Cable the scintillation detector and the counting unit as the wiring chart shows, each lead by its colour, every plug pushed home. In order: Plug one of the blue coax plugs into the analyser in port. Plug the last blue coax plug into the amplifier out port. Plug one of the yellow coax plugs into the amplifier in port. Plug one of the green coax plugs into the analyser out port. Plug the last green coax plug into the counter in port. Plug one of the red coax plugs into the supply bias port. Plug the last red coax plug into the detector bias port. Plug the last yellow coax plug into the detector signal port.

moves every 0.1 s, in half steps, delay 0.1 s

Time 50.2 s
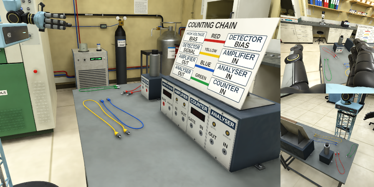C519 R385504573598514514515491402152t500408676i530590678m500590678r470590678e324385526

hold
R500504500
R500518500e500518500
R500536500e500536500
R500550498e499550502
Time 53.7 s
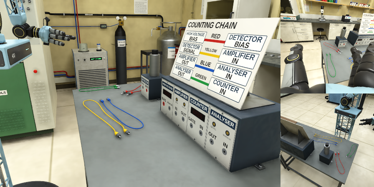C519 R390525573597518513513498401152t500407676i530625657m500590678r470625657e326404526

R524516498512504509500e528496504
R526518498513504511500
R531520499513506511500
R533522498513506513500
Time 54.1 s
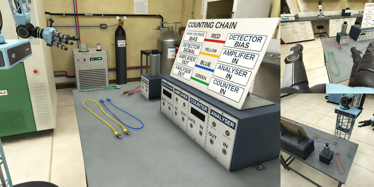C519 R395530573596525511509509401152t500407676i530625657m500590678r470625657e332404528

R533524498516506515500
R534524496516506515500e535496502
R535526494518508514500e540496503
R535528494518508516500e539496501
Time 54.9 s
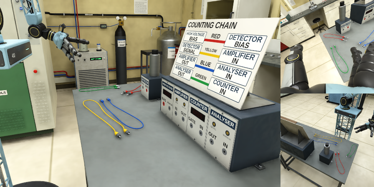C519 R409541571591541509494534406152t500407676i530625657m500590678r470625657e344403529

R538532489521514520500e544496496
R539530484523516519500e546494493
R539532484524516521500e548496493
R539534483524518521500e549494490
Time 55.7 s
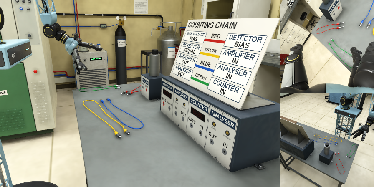C519 R424555565578562505460556427152t500407676i530625657m500590678r470625657e363402527

R537530475526524523500
R537528473526526523500
R536526471526530523500
R538524470528532522500
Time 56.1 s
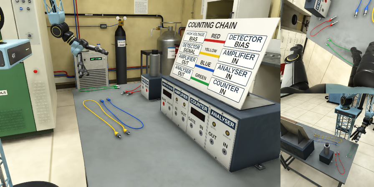C519 R432562559568573504437561451152t500407676i530625657m500590678r470625657e375401523

R538522468528534522500
R537520467528534522500
R537518465526534523500
R536516463526536523500
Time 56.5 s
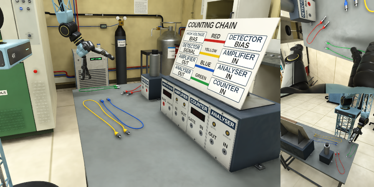C519 R439566553559581504422558477152t500407676i530625657m500590678r470625657e382400519

R534514463526538523500
R532514462525538521500
R530514460525538521500
R528512461524540521500e539494464
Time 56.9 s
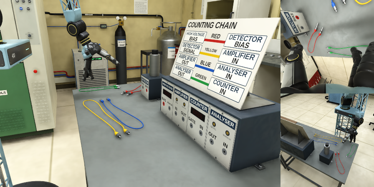C519 R445569546547588505412546510152t500407676i530625657m500590678r470625657e392399512

R525508459524540521500e535494465
R523506460522540522500e534494463
R523506458522540522500e536494461
R521504460522540522500e533494459
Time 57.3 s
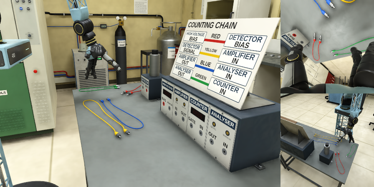C519 R450571537535593508414529542152t500407676i530625657m500590678r470625657e400398504

R517504459520540522500e532494460
R515502457520540522500e531496458
R515500457518540523500e529496458
R513500458518538523500e527496459
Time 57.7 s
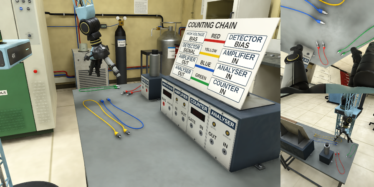C519 R453572529524596513427509568152t500407676i530625657m500590678r470625657e407397496

R511498458518542524500e527496459
R509500453519546526500e525498459
R501500452518550531500e526500461
R497502451518552533500e528504463
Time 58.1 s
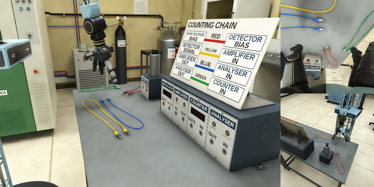C519 R455572521513597520450489586152t500407676i530625657m500590678r470625657e412396488

R495502460516548533500e526506471
R492504465516548533500
R492502467514548534500
R491500469514548534500
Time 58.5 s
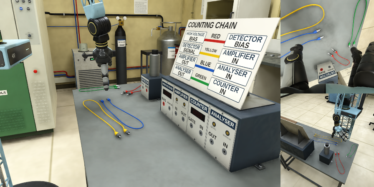C519 R453572513499596529487471595152t500407676i530625657m500590678r470625657e417397480

R492496473512544534500
R492494475512542534500
R494492477512542532500
R497490480511540530500
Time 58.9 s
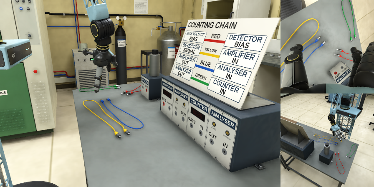C519 R451571508487590541530464588152t500407676i530625657m500590678r470625657e423399476

R497488480511536528500
R498486482511534528500
R500486482510532526500
R502486483510530526500e517510486
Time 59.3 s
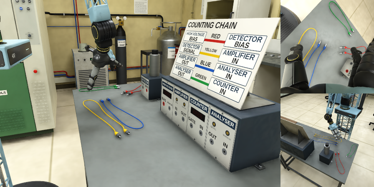C519 R450568504482584552558467575152t500407676i530625657m500590678r470625657e426401472

R501486485510528524500e516510490
R501486485507526523500
R501484485507524521500
R503486485507522519500
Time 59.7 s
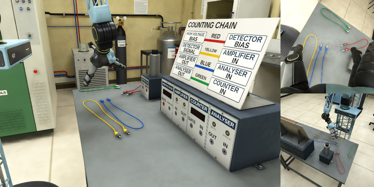C519 R450565501480578559574473562152t500407676i530625657m500590678r470625657e428402470

R501488487507518519500
R502488489506516517500e511508493
R502488491505514513500e507506496
R503490493505512511500e507504494
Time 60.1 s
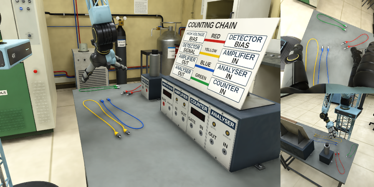C519 R451562499479573565584480550152t500407676i530625657m500590678r470625657e430403467

R503492493504510509500e508504492
R503494493504510509500e507504494
R501494496504508507500
R500496498
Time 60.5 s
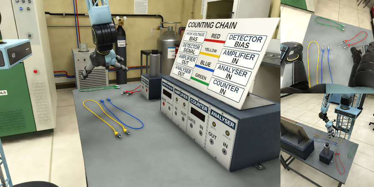C519 R451561498479569569589485542152t500407676i530625657m500590678r470625657e432404466

R500498498500502502500
hold
hold
hold
R500504500t500504500m500496500
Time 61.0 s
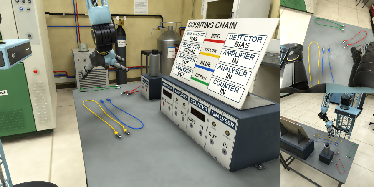C519 R451560497479569569590486542152t500407676i530625657m500590678r470625657e432404466

R502508500t500507500m500493500
R501516498t500510500m500491500
R501520496t500510500m500490500
R501524496t500509500m500490500
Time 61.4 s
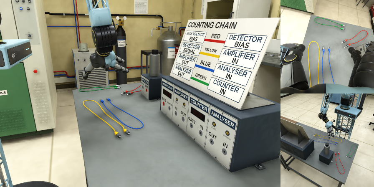C519 R451563497479569569590486542138t500418676i530625657m500579679r470625657e434406466

R503524497t500508499m500490499
R503526497t500506499m500490499
R501526496t500506500m500490500
R501524496t500507500m500490500
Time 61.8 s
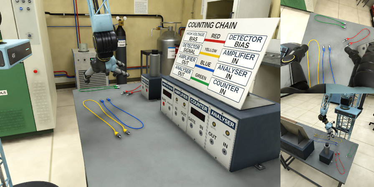C519 R452568497479569569590486542118t500426676i530625657m500567678r470625657e437409466

R501524498t500508500m500489500
R503526497t500509500m500489500
R501526498t500509500m500489500
R499526496t500509499m500489497
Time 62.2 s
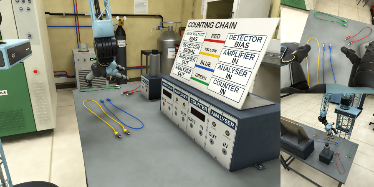C519 R452573496479569569590486542097t500434676i530625657m500554678r470625657e442413466

R501526498t500509500m500489492
R501526498t500509500m500489488
R501526498t500509500m500490486
R500524498498500499500t500509499m500490490
